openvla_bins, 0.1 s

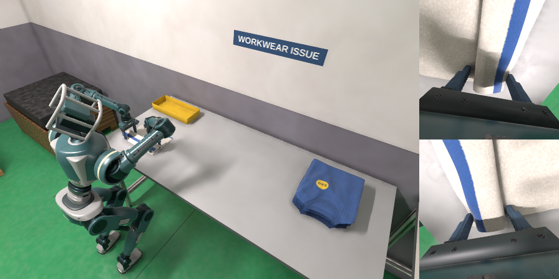R -369 54 1614, -2 79 62, 59 -49 65, 75. L -565 -35 1715, -1 77 64, -57 52 -63, 79. Base. Camera 1923, 0 -75 -66

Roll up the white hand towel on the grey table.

127 128 127 128 128 128 167 127 129 128 128 128 128 128 128 128 128
